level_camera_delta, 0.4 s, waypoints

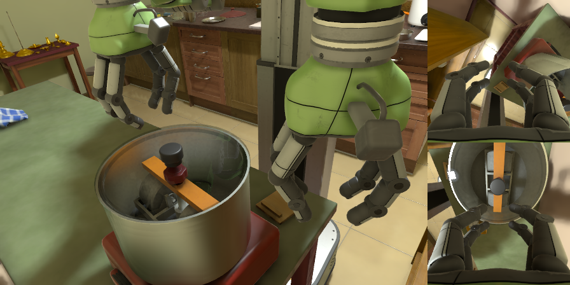R -124 192 403, 0 100 0, -70 0 -72, 36, tips 19 -26 146, 18 26 146, -18 27 146, -18 -26 146. L 96 224 223, 0 100 0, -99 0 15, 33, tips 19 24 147, 18 -24 147, -18 -24 147, -18 24 147. Base. Camera 535, -5 54 84, 100 10 0

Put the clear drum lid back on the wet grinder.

R451496543500500501499t500500500i500500500m500500500r500500500 L499499501500500500501t500500500i500500500m500500500r500500500 B500500500
